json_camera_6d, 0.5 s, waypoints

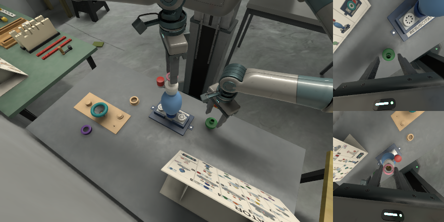R 19 -124 550, 2 52 86, -23 -83 51, 41. L 212 32 716, 2 52 86, -47 -75 46, 68. Base. Camera 713, -2 -52 -86
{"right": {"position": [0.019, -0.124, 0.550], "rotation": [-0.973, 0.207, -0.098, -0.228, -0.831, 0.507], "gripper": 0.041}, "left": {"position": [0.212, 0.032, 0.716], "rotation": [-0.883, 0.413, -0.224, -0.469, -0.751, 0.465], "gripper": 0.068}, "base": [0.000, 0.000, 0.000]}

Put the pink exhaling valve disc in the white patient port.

{"right": {"position": [0.018, -0.117, 0.562], "rotation": [-0.973, 0.207, -0.097, -0.228, -0.831, 0.508], "gripper": 0.001}, "left": {"position": [0.212, 0.032, 0.716], "rotation": [-0.883, 0.413, -0.224, -0.469, -0.751, 0.465], "gripper": 0.068}, "base": [0.000, 0.000, 0.000]}
